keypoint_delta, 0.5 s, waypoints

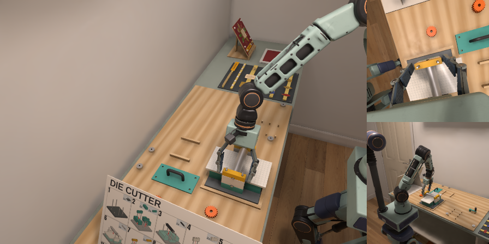R 147 715 557, -11 97 -23, -90 0 43, 93. Base. Camera 1657, -3 65 76, 100 4 0

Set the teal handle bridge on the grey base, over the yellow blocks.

R486437502510506521497498487 B500500500
